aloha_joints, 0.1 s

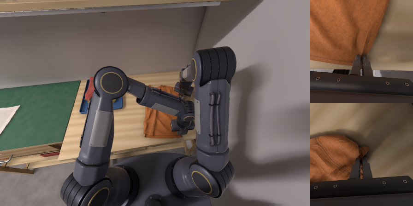R joints -25 46 -41 95 7 39 26, 520 -254 816, 10 -7 -99, -59 -81 0, 5. L joints -33 64 37 96 -51 60 96, 274 -177 815, -3 -1 -100, -2 -100 1, 4. Torso joints 447. Base. Head -7 54. Camera 44 -10 1451, 58 -7 -81, -12 -99 0
[-0.579, 1.123, 0.646, 1.671, -0.884, 1.043, 1.668, 0.04, -0.438, 0.795, -0.711, 1.655, 0.114, 0.689, 0.457, 0.04, 0.447, 0.000, 0.000, 0.000, -0.119, 0.949]

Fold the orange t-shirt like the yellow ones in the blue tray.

[-0.565, 1.110, 0.650, 1.691, -0.885, 1.024, 1.668, 0.06, -0.462, 0.783, -0.711, 1.654, 0.094, 0.707, 0.446, 0.06, 0.447, 0.000, 0.000, 0.000, -0.119, 0.949]
